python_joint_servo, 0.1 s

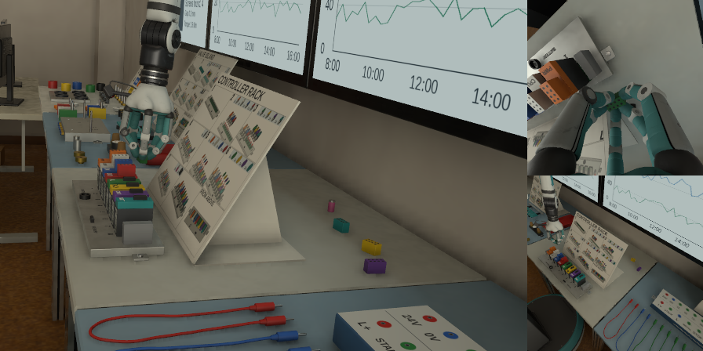R joints -33 73 113 -21 1 47, 322 171 857, -11 -8 -99, 98 13 -12, 11, tips 0 -15 146, 22 -7 146, 7 11 145, -7 11 146, -20 -6 146. Torso joints 983. Base. Camera 124 -1185 1160, 32 92 -24, 95 -31 9
arm.servo_j([-0.582, 1.282, 1.968, -0.369, 0.026, 0.816])
arm.gripper.move(0.011)
arm.move_thumb(0.000, -0.015, 0.146)
arm.move_index(0.022, -0.007, 0.146)
arm.move_middle(0.007, 0.011, 0.145)
arm.move_ring(-0.007, 0.011, 0.146)
arm.move_little(-0.020, -0.006, 0.146)
torso.move(0.983)
base.move(0.000, 0.000, 0.000)

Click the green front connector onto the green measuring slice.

arm.servo_j([-0.561, 1.261, 2.008, -0.356, -0.007, 0.790])
arm.gripper.move(0.000)
arm.move_thumb(0.000, 0.005, 0.133)
arm.move_index(-0.006, 0.001, 0.129)
arm.move_middle(-0.005, -0.011, 0.127)
arm.move_ring(0.006, -0.014, 0.126)
arm.move_little(0.007, 0.000, 0.129)
